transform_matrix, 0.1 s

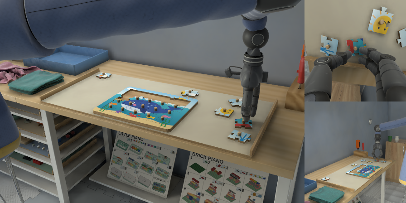R 793 -497 58, 0 0 -100, 95 31 0, 18, tips 0 -21 177, 15 20 178, -15 20 178. Camera -133 -891 570, 67 60 -43, 65 -76 -4
matrix: -0.306 0.952 -0.002 0.793 0.952 0.306 -0.001 -0.497 -0.001 -0.003 -1.000 0.058; gripper: 0.018; thumb: 0.000 -0.021 0.177; index: 0.015 0.020 0.178; middle: -0.015 0.020 0.178

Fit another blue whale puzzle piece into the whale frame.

matrix: -0.306 0.952 -0.003 0.793 0.952 0.306 -0.001 -0.496 0.000 -0.003 -1.000 0.056; gripper: 0.017; thumb: 0.000 -0.019 0.177; index: 0.015 0.017 0.178; middle: -0.015 0.018 0.178
